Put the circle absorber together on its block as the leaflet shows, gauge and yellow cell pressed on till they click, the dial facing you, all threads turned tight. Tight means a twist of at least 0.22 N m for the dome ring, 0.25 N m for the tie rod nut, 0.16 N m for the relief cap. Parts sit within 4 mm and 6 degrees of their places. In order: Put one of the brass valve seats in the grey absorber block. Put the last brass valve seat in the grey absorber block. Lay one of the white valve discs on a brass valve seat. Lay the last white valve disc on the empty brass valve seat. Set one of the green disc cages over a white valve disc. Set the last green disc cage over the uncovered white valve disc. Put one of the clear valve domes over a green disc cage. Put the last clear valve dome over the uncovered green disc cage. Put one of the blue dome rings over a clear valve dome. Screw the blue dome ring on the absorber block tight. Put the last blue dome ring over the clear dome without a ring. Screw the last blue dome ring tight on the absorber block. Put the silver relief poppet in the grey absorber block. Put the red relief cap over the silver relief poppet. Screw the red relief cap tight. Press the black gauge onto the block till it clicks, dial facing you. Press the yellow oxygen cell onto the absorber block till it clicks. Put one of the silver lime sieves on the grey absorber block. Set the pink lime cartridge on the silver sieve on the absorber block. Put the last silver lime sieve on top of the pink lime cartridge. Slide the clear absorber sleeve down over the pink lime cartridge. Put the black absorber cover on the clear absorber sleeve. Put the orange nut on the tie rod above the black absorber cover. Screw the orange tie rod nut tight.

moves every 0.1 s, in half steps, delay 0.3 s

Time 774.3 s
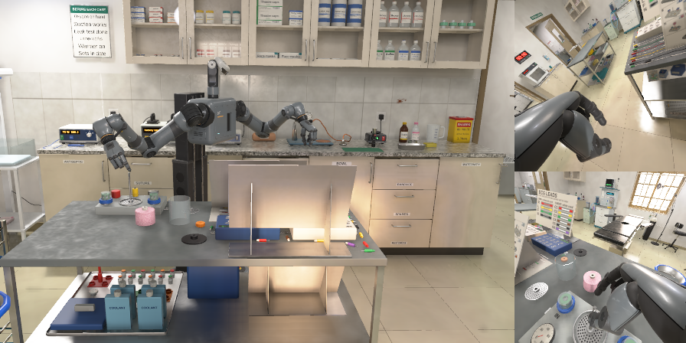C514 R354615715542589517524507403017t517523623i526570625m506544575r487541566e356609805 L575610867501600501427500569012t517473623i525434625m506456575r487460567e510604948

Rt500470499i503530498m500538545
Rt500472496m500558535
Rt500483497i501514497m500544516
Ri501506498m500526501
Rm500511499
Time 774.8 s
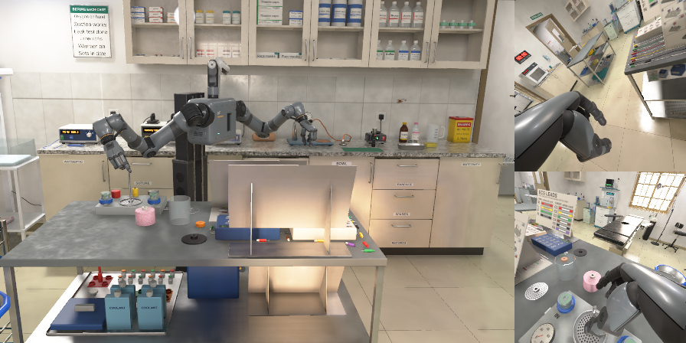C514 R354615715542589517524507403054t517504625i528591627m506557609r487541566e356609805 L575610867501600501427500569012t517473623i525434625m506456575r487460567e510604948

hold
R504490493499500501500
R514470483497500508500
R529466466494500514500t500501500i500499500m500499500
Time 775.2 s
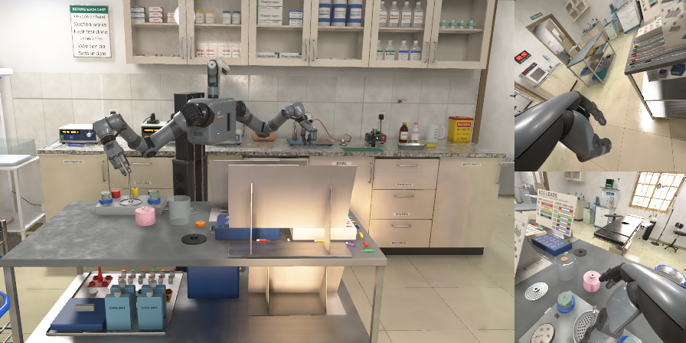C514 R354615715542589517524507403096t516487622i529606623m506605624r487541566e356609805 L575610867501600501427500569012t517473623i525434625m506456575r487460567e510604948

R543476447494500517500
R552492433493502518500i500499501
R558510427491502520500m500499500
R558528427491500520500t500501501i500498501m500498500
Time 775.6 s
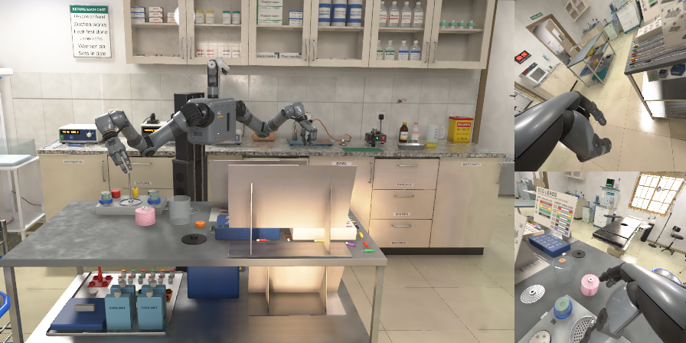C514 R358609709535593514524506403096t516488622i529605623m506606625r487541566e354606800 L575610867501600501427500569012t517473623i525434625m506456575r487460567e510604948

R553540431493500518500
R550552437493500518500t500502501
R545564443491500517500
R539574451491500517500i500499500m500499500
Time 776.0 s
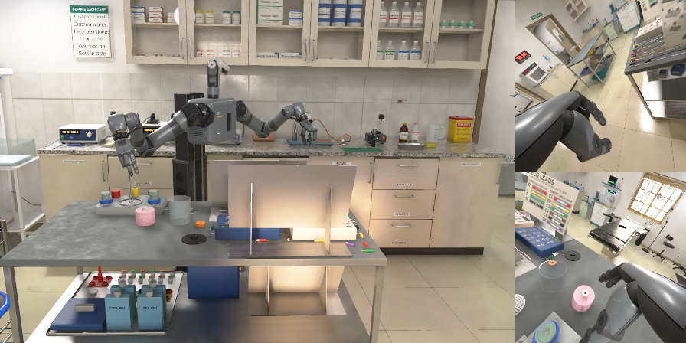C514 R370613693521597509523504403096t517489622i529604624m506605625r487541566e356606791 L575610867501600501427500569012t517473623i525434625m506456575r487460567e510604948

R532582461493500518500
R523578475493500515500t500501500m500499500
R514568486493500513500
R506546494494500508500
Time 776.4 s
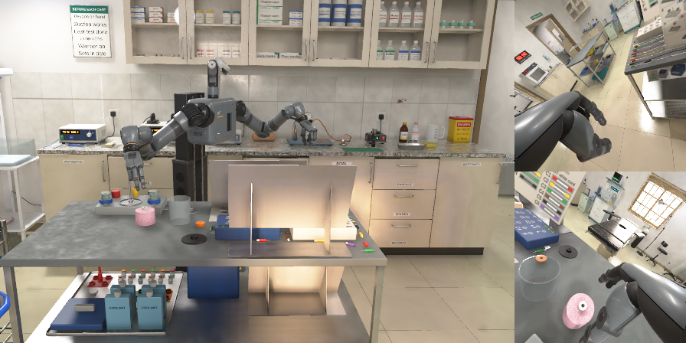C514 R379627681508600504522502403096t517490623i529602625m506604625r487541566e360610786 L575610867501600501427500569012t517473623i525434625m506456575r487460567e510604948

R503520500
hold
R500500500
hold
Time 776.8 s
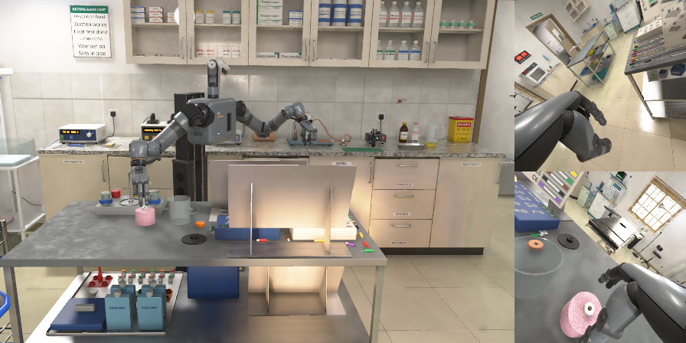C514 R381639678500600500522500403095t517491623i529602624m506603625r487541566e362613787 L575610867501600501427500569012t517473623i525434625m506456575r487460567e510604948

R500508500
R500524500501502501500
R501536501
R501538501
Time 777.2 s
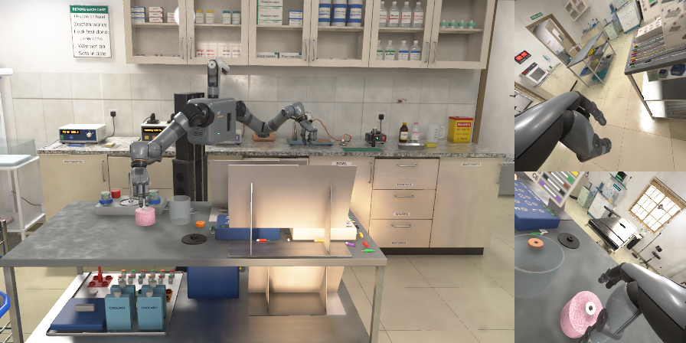C514 R381640678500600500522500403095t517491623i529602624m506603625r487541566e363613788 L575610867501600501427500569012t517473623i525434625m506456575r487460567e510604948

R500534500
R500532500
R499524501
hold
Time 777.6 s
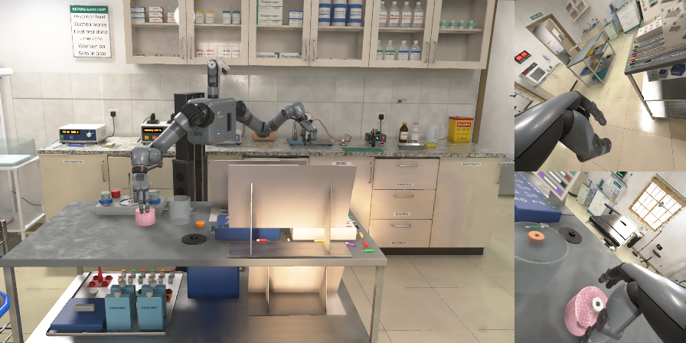C514 R381647678499600501521501402095t517491623i529602624m506603625r487541566e364615788 L575610867501600501427500569012t517473623i525434625m506456575r487460567e510604948

hold
hold
Rt500508501i499494500m500495500
hold
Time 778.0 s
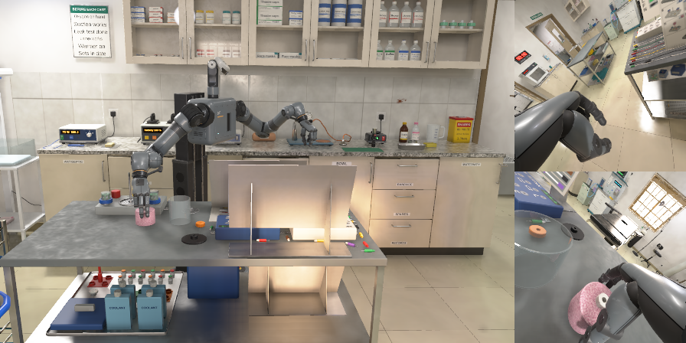C514 R381651678499600500521501402095t517491623i529602624m506603625r487541566e365616789 L575610867501600501427500569012t517473623i525434625m506456575r487460567e510604948

Ri499495500m500495500
Rt500504500i499495500m500495500
Rt500503500i499494500m500495500
Rt500503500m500495500
Rt500501500i500501500m500495500
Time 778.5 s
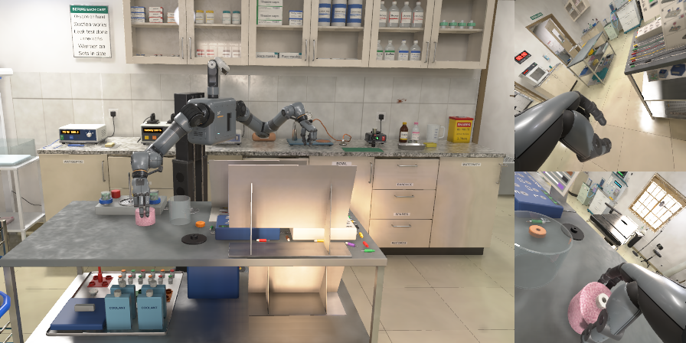C514 R381651678499600500521501402081t517499624i528596625m506598624r487541566e365616789 L575610867501600501427500569012t517473623i525434625m506456575r487460567e510604948

R500500500t500499500i500501500m500495500
Rt500504500i500496500m500498500
Rt500512501i499492501m500496500r500500498
Rt501520501i499489501m500493500r500500497
Rt501520500m500492499
Ri499490500m500491499r500500497
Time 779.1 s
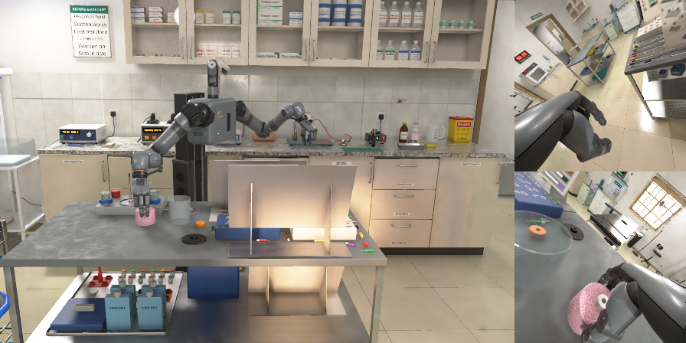C514 R381651678499600500521501402075t517501624i528591625m506592625r487541566e365616789 L575610867501600501427500569012t517473623i525434625m506456575r487460567e510604948

Rr500500497
hold
Rr500500497
hold
R500486500
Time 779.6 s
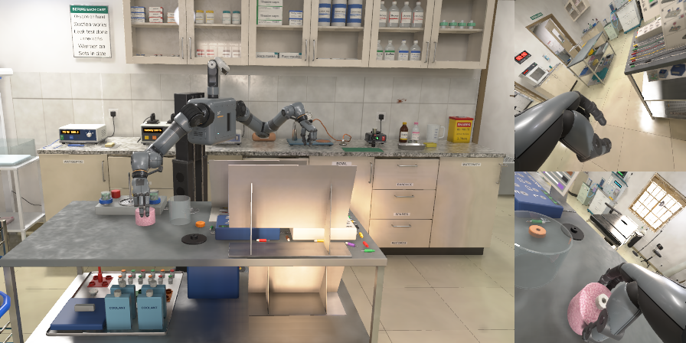C514 R381651678499600501521501402073t517502624i528591625m506591624r487541561e365616789 L575610867501600501427500569012t517473623i525434625m506456575r487460567e510604948

R500462500r500501498
R499434501
R496408504
R494396508r500501498
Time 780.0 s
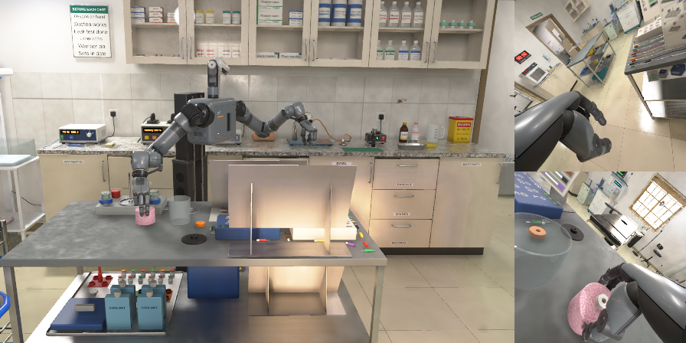C514 R381648678499600501521501402073t517502624i528591625m506591624r487541559e364615789 L575610867501600501427500569012t517473623i525434625m506456575r487460567e510604948

R494394511
R491398514
R487398518
R483400525
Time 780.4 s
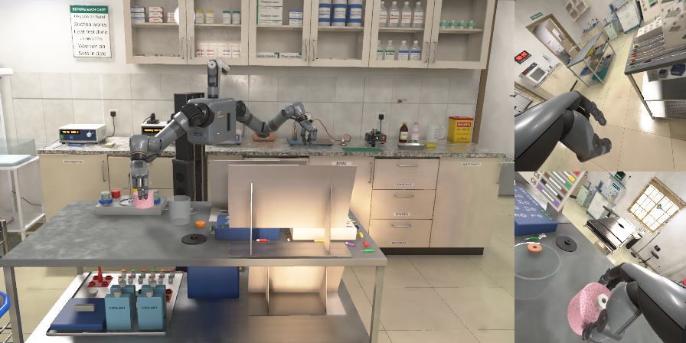C514 R380627680499600500521500402073t517502624i528591625m506591624r486543556e360610786 L575610867501600501427500569012t517473623i525434625m506456575r487460567e510604948

R478404532
R471412542
R463422553
R454444564
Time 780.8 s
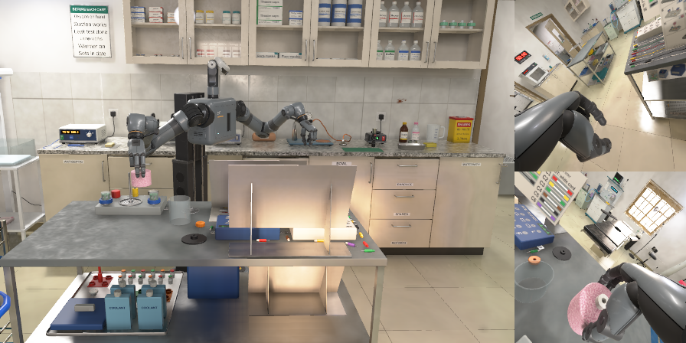C514 R377606685499600500521500402073t517502624i528591625m506591624r486543556e356603784 L575610867501600501427500569012t517473623i525434625m506456575r487460567e510604948

R448470573503500500500
R445498578
R445524578
R451538570
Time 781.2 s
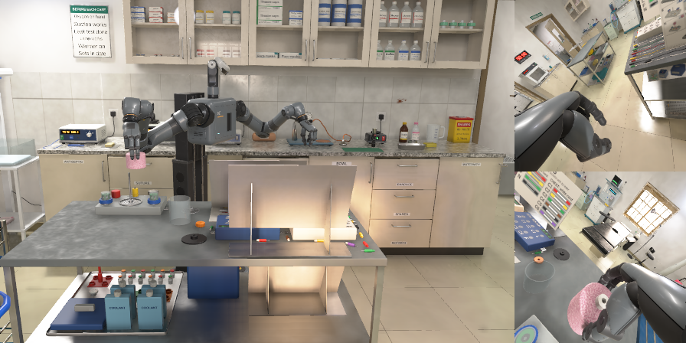C514 R367593699499600500521501402073t517502624i528591625m506591624r486543556e353601791 L575610867501600501427500569012t517473623i525434625m506456575r487460567e510604948

R461544555501500499500
R475536535
hold
hold
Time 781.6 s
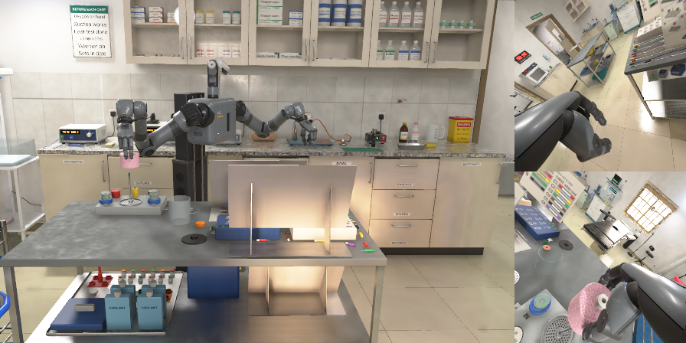C514 R357600713500600501522501402073t517502624i528591625m506591624r486543556e355608806 L575610867501600501427500569012t517473623i525434625m506456575r487460567e510604948

R500498500
hold
hold
hold
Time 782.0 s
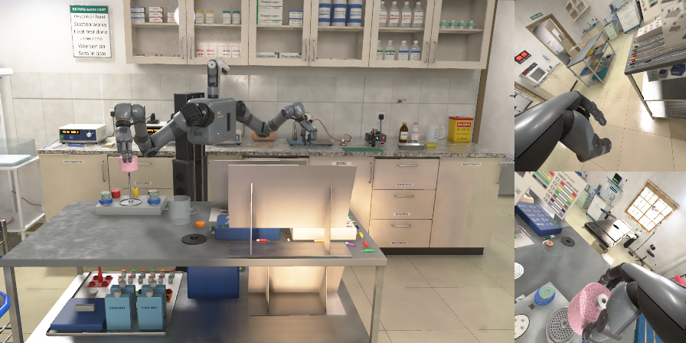C514 R356603715500600501522501402073t517502624i528591625m506591624r486543556e356609808 L575610867501600501427500569012t517473623i525434625m506456575r487460567e510604948

R501498501
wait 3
R499508501
R500518503
R501520501
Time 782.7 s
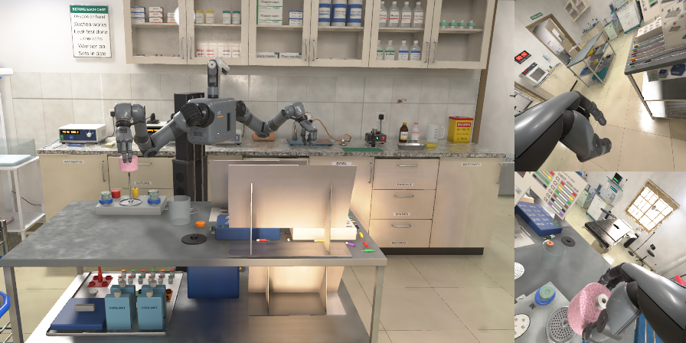C514 R356603715500600501522501402073t517502624i528591625m506591624r486543556e356609808 L575610867501600501427500569012t517473623i525434625m506456575r487460567e510604948

R501516501
R500508500
R500502500
hold
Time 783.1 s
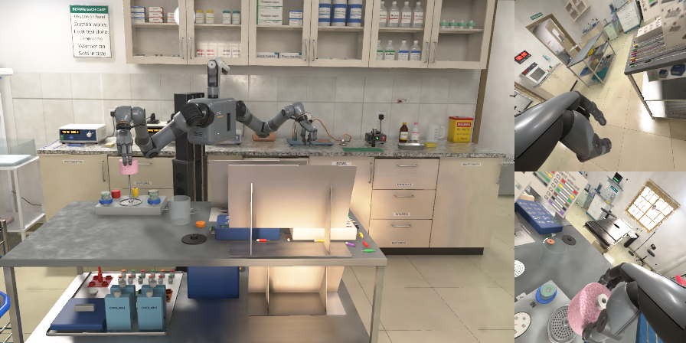C514 R356606716500600501522501402073t517502624i528591625m506591624r486543556e357610809 L575610867501600501427500569012t517473623i525434625m506456575r487460567e510604948

hold
R500520500
R500542500t503519500
R501550501
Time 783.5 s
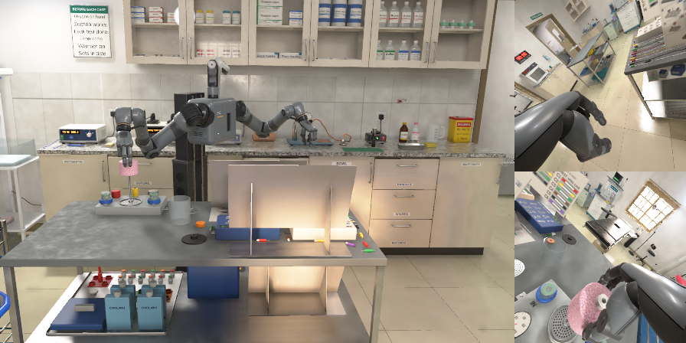C514 R356607716500600501522501402073t517502624i528591625m506591624r486543556e358611810 L575610867501600501427500569012t517473623i525434625m506456575r487460567e510604948

R501548501
R499550501
R499550501
R501550501
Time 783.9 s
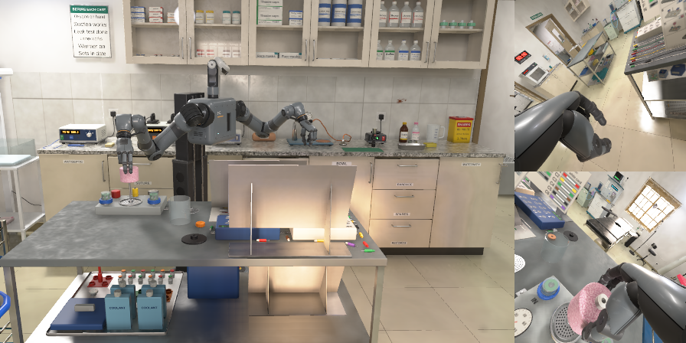C514 R356618716500600501522501402073t518502624i528591625m506591624r486543556e362615814 L575610867501600501427500569012t517473623i525434625m506456575r487460567e510604948

R501550501
R500548500t500519500m500492500
R500544500
R501534501
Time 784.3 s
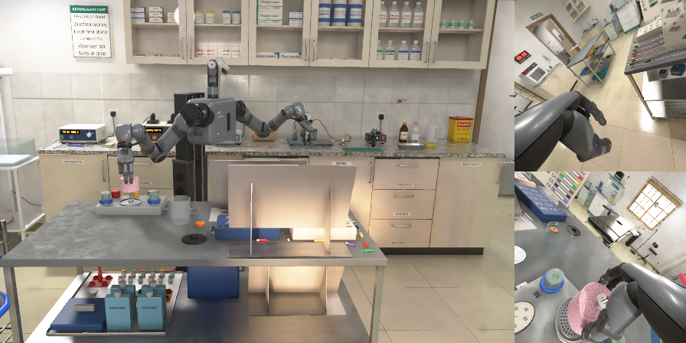C514 R355630716500600501522501402073t518502624i528591625m506591624r486543556e366618817 L575610867501600501427500569012t517473623i525434625m506456575r487460567e510604948

R501520501
R499508501
hold
R500500500
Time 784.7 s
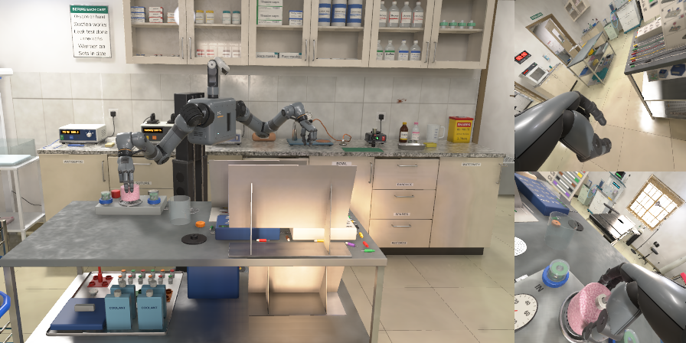C514 R356638716500600501522501402073t517502624i528591625m506592625r486543556e369621819 L575610867501600501427500569012t517473623i525434625m506456575r487460567e510604948

hold
R500502500t501514501i500492501m500494500
Rt500505500i500497500m500498500
Rt500499500i500501500m500501500
Rt500499500i500501500m500501500
Rt500499500i500502500m500502500
Rt500498500i500502500m500503500
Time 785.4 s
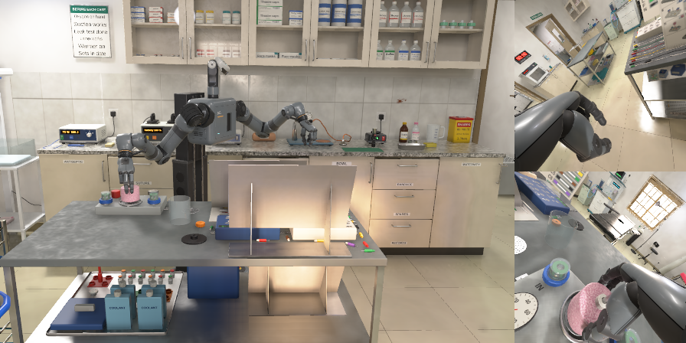C514 R355638716500600501522501402076t517501624i528592625m506593625r486543556e369621819 L575610867501600501427500569012t517473623i525434625m506456575r487460567e510604948

Rt500495500i501506500m500506500r500499502
Rt500494500r500499505
Rt500497500r500498508
hold
R500496500t501500500r500499505
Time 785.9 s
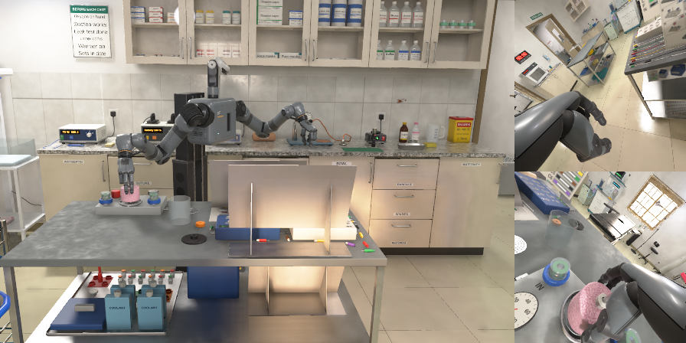C514 R355638716500600501522501402087t516495624i528598625m506598625r487542558e369621819 L575610867501600501427500569012t517473623i525434625m506456575r487460567e510604948

R500478500r500500503
R500460500
R500446500r500500501
R500436500
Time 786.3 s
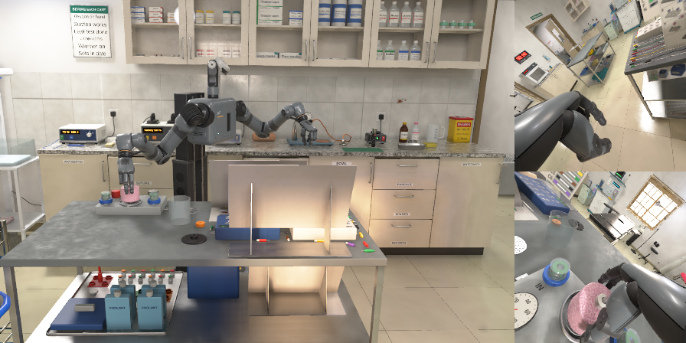C514 R355636716500600501522501402088t517495624i528599625m506599625r487540565e368620818 L575610867501600501427500569012t517473623i525434625m506456575r487460567e510604948

R500430500
R501430501500498500500i500499500
R511448500500492500500t500504501i500497501m500498500
R523468500500486500500t500502500i500497500
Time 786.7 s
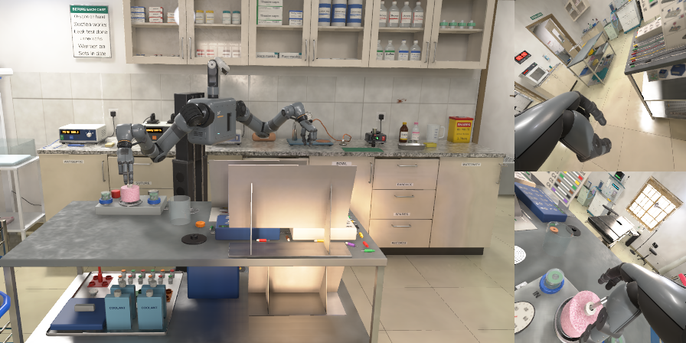C514 R355622716499600501522501402088t517494624i528599625m506599625r487540566e363616815 L575610867501600501427500569012t517473623i525434625m506456575r487460567e510604948

R545492503500478500500i500499500m500499500e503504489
R565512504500470500500t500506501i500497500m500497500r500500499
R578528502501466499500t499502500i500497500m500495500r500500501
R582534504500466497500t499505499i500496500m500495500
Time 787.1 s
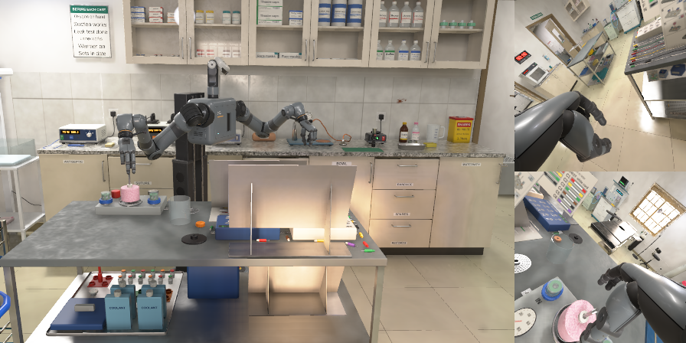C514 R361615716499600501532501405084t517497624i528596625m506598625r487540566e361614812 L575610867501600501427500569012t517473623i525434625m506456575r487460567e510604948

R583538505499468499500t500506499i500496500m500495500r500500501
R583542505500468500500t500503499i500496500m500495500
R583544505500468500500t500504500i500496500m500495500
R585546504500468497500t500504500i500496500m500495500
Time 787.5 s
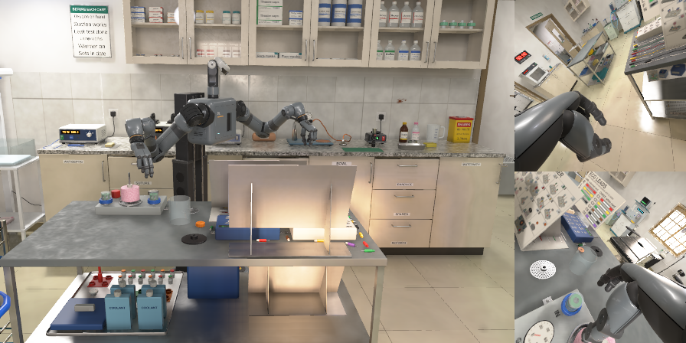C514 R379622717499600501555501416073t517503624i528592625m506592625r487540567e364618813 L575610867501600501427500569012t517473623i525434625m506456575r487460567e510604948

R583548505500468497500t500505500i500496500m500495500
R581550505500468500500t500504500i499493500m500495500
R579552504500468500500t500504500i500496500m500495500
R575552502500466500500t500507500i499494500m500495500e503504486
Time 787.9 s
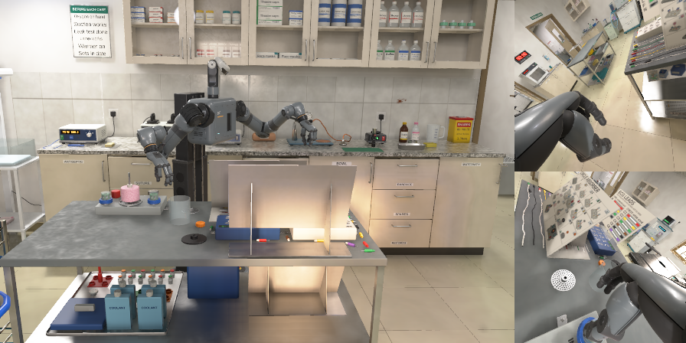C514 R398633718500600501574501433062t517508624i527587625m506586625r487540567e368621812 L575610867501600501427500569012t517473623i525434625m506456575r487460567e510604948

R571554504499466499500t500504500i500495500m500495500e490492484
R562558504499468499500t500506500i500495500m500495500e495496483
R549556505500470500500i500495500m500495500
R537548503500476500500i500495500m500495500
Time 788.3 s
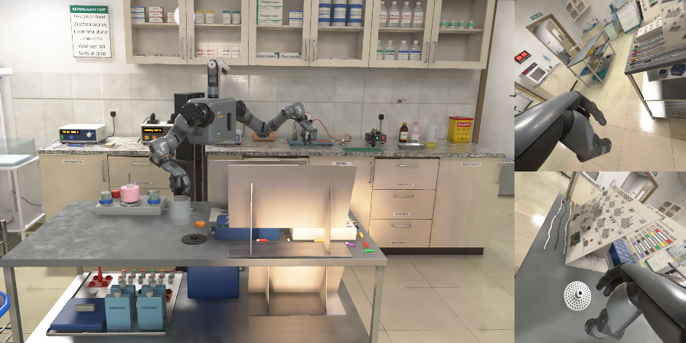C514 R414645719499600501589501454050t517514624i527580625m506580625r487540567e369622809 L576610867501600501427500569012t517473623i525434625m506456575r487460567e510604948

R520528500499486499500t500504500i500495500m500496500
Rt500504500
Rt500504499i500497499m500498499r500500499
Rt500501500i500499500m500499500
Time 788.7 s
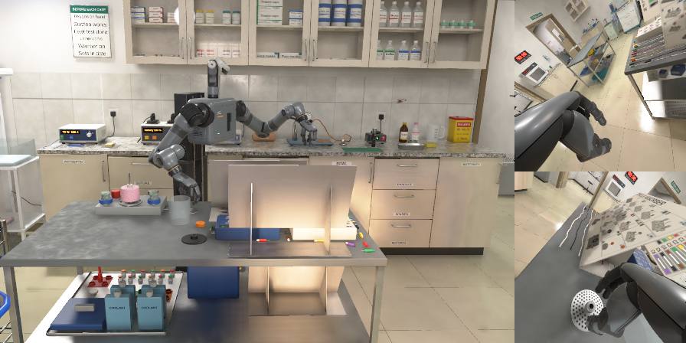C514 R423655719499600500595501470040t517518624i526574625m506574625r487540567e370623805 L575610867501600501427500569012t517473623i525434625m506456575r487460567e510604948

R499502501
R500514497i500501500m500501500
R500528497r500500501
R500532497
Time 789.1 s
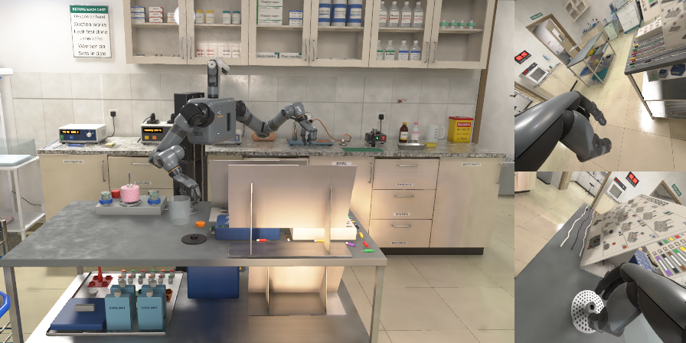C514 R423655720499600500596501470035t517521623i526572625m506572624r487540566e370623806 L575610867501600501427500569012t517473623i525434625m506456575r487460567e510604948

R499528499t500501500
R500516500
hold
hold
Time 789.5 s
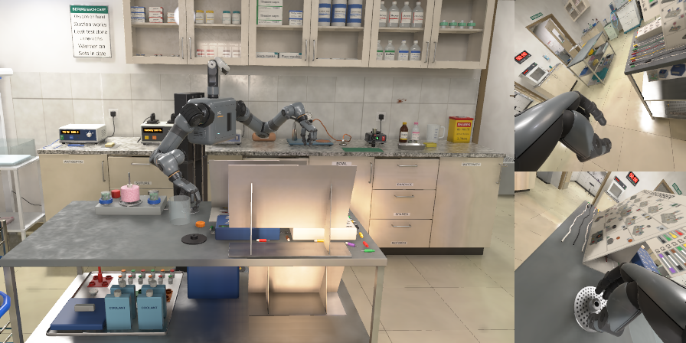C514 R422661719499600500596501470036t517520624i526572624m506573624r487540567e371623806 L575610867501600501427500569012t517473623i525434625m506456575r487460567e510604948

Rt500503500i500498500m500498500
Rt500505500i500496500m500496500
hold
R500500500501500499500t500505500i500496500m500496500
Rt500505500i500496500m500496500
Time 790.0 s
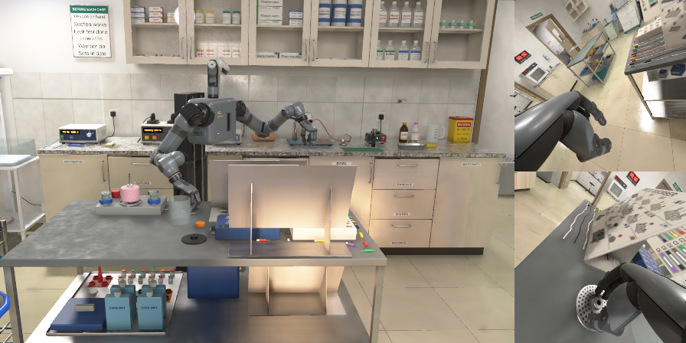C514 R422661719499600500595501470033t517522624i526571624m506571624r487540567e371623806 L575610867501600501427500569012t517473623i525434625m506456575r487460567e510604948

Rt500505500i500496500m500496500
Rt500505500i500496500m500496500
Rt500505500i500501500m500496500
Rt500505500m500496500
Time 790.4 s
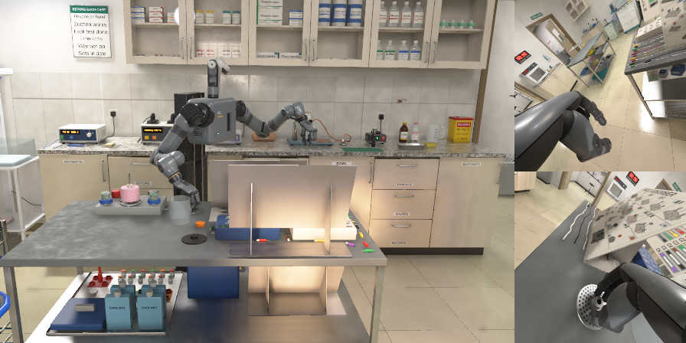C514 R423661719499600501596501470023t517527624i525567625m506566624r487540567e371623806 L575610867501600501427500569012t517473623i525434625m506456575r487460567e510604948

Rt500505500m500501500
R500502500t500506500
Rt500506500
Rt500504498i500498499m500496499r500500499
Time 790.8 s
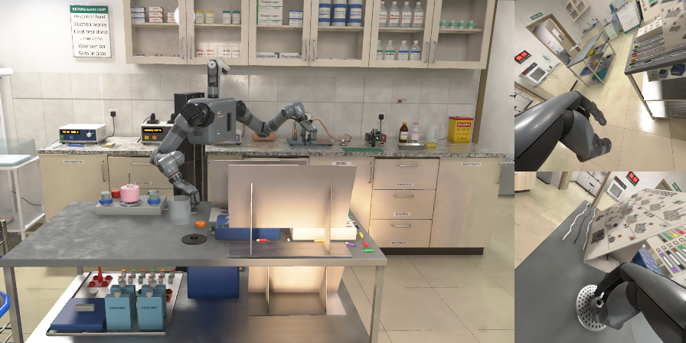C514 R423661719499600501596501470017t517532624i525567625m506563625r487540567e371623806 L575610867501600501427500569012t517473623i525434625m506456575r487460567e510604948

Rt501507497i500495499m500493498r500500497
Rt502510496i499493499m500491498
Rm500493498r500500497
Ri500495499m500495498r500500497
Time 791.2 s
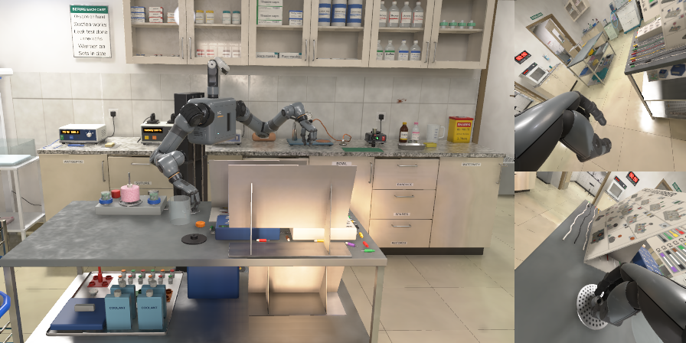C514 R423661719499600501595501470014t517535624i525567624m506564624r487540566e371623806 L575610867501600501427500569012t517473623i525434625m506456575r487460567e510604948

Rt501510497r500500497
Rt500507498i500498499m500497499r500500497
R500496500r500500497
R497476500500502500500
R496450499500506500500i500497499r500501497
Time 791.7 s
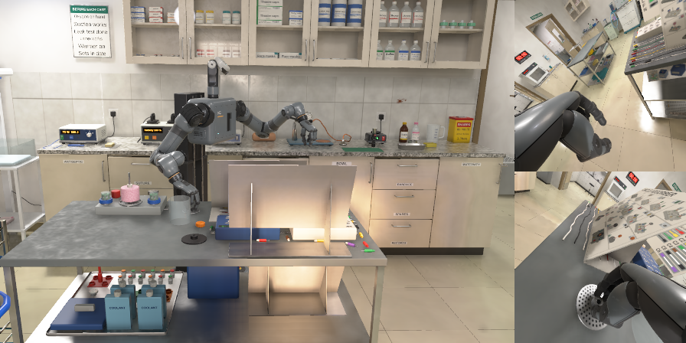C514 R423661719500600501596501470013t517535623i525566624m506562624r487540562e371624806 L575610867501600501427500569012t517473623i525434625m506456575r487460567e510604948

R486422500500514500500
R477404500500520500500
R466402500500522500500t501507498m500496498r500501499e486490497
R453406498500522500500t501508497i500496499m500495498e486488494
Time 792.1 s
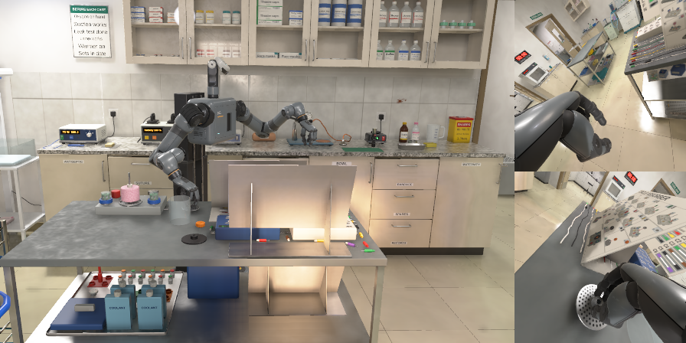C514 R422654719500600501594500467013t517535623i525566624m506563625r487541558e369622806 L575610867501600501427500569012t517473623i525434625m506456575r487460567e510604948

R442412498500522500500t501509497r500501499
R432420496500524500500t501510497i500495499
R421430496501524499500m500495498
R414440497501524499500
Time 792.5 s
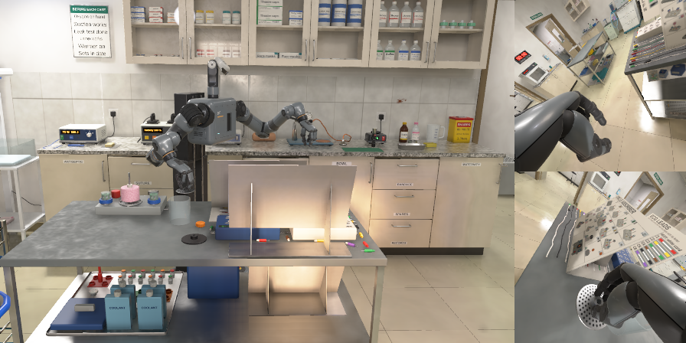C514 R415635719500600500588500453013t517535623i525566624m506563624r487542557e366620805 L575610867501600501427500569012t517473623i525434625m506456575r487460567e510604948

R407450496500524500500
R404460496500524500500
R401468496501524501500
R397476497501526501500t501508498i500496499
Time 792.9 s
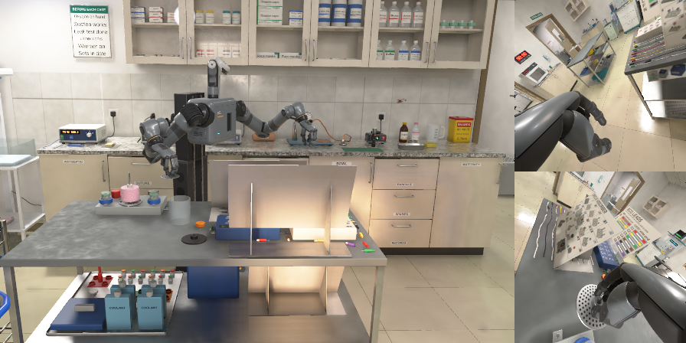C514 R395617718501600500577499436013t517535623i525566624m506562624r486542556e361614807 L575610867501600501427500569012t517473623i525434625m506456575r487460567e510604948

R395488496500528500500t501506499i500497500m500496499
R395496496500528500500t501506498
R411506497500526500500t501507498
R431514498500524500500t500509497i500496499m500496498
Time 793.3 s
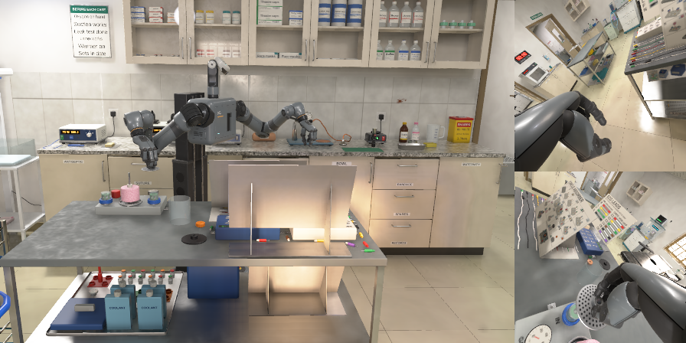C514 R373611717501600500563500422013t517535623i525566624m506562624r486542556e357610809 L575610867501600501427500569012t517473623i525434625m506456575r487460567e510604948

R463512500501514501500t500510497m500495498
Ri500495499
R500500500t501510497
R500500500499500501500
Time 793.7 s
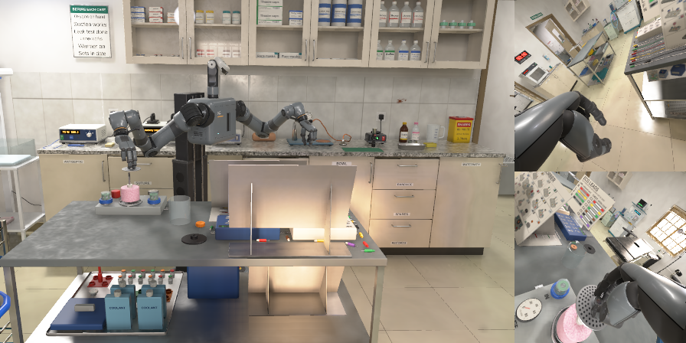C514 R355612717502600500547500412013t517535623i525566625m506562624r486542556e356609812 L575610867501600501427500569012t517473623i525434625m506456575r487460567e510604948

R500500500
hold
R501508499
R503518500
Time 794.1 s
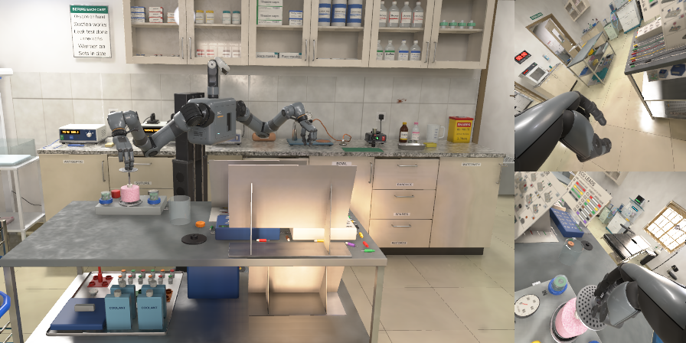C514 R355613717501600500547500412013t516535623i525566625m506562624r486542556e357609812 L575610867501600501427500569012t517473623i525434625m506456575r487460567e510604948

R503520500499500499500
R501516499
R500510500
hold
